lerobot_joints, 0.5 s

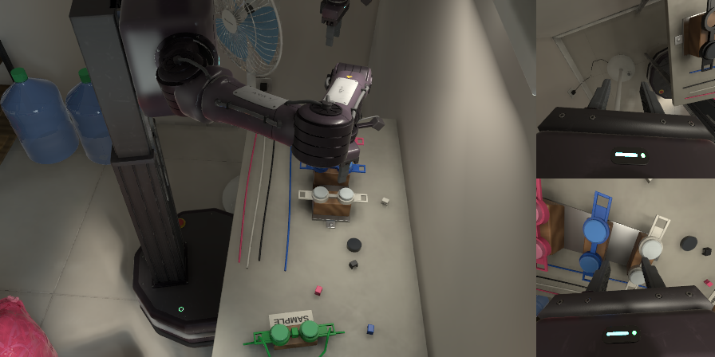R joints 101 46 -115 116 -71 -1 147, 414 -186 121, 0 0 -100, 19 -98 0, 50. L joints 119 49 -128 98 -72 16 102, 501 292 195, 0 0 -100, -55 -83 0, 47. Torso joints 763. Base. Camera 133 -992 1057, 8 65 -76, 99 -13 -1
{"right_j1.pos": 100.9, "right_j2.pos": 46.2, "right_j3.pos": -114.9, "right_j4.pos": 115.6, "right_j5.pos": -71.4, "right_j6.pos": -0.9, "right_j7.pos": 146.9, "right_grip.pos": 46, "left_j1.pos": 119.1, "left_j2.pos": 48.8, "left_j3.pos": -127.9, "left_j4.pos": 97.9, "left_j5.pos": -72.1, "left_j6.pos": 16.5, "left_j7.pos": 101.8, "left_grip.pos": 43, "t1.pos": 763.5, "forward.pos": 0.0, "left.pos": 0.0, "turn_left.pos": 0.0}

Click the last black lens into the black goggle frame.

{"right_j1.pos": 103.7, "right_j2.pos": 62.4, "right_j3.pos": -121.0, "right_j4.pos": 110.2, "right_j5.pos": -70.1, "right_j6.pos": -1.1, "right_j7.pos": 129.9, "right_grip.pos": 46, "left_j1.pos": 119.2, "left_j2.pos": 48.6, "left_j3.pos": -127.8, "left_j4.pos": 97.7, "left_j5.pos": -72.3, "left_j6.pos": 16.6, "left_j7.pos": 101.7, "left_grip.pos": 43, "t1.pos": 761.9, "forward.pos": 0.0, "left.pos": -0.1, "turn_left.pos": 0.0}
